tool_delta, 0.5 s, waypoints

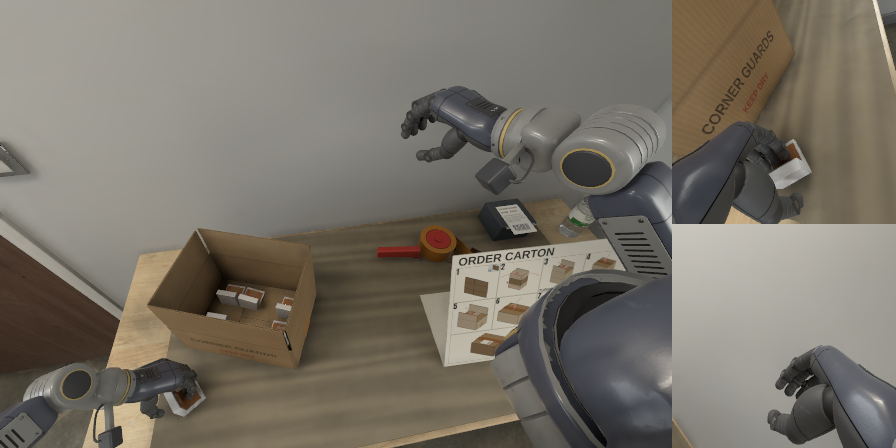R 129 282 407, -33 82 47, -47 -57 67, 25, tips 15 26 124, 21 67 126, 4 66 125, -13 67 121, -27 69 109. L -352 749 120, -7 97 -23, -71 -21 -67, 43, tips 15 -18 124, 21 -76 125, 4 -76 126, -13 -76 122, -27 -79 110. Base. Head -20 50. Camera 800, 0 77 64, 100 0 0

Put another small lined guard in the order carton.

R500500500500500500501t500499500i500500500m500500500r500500500l500500500 L500500500500500500468t500484500i500518500m500519500r501519499l500514500 B500500500 E499500
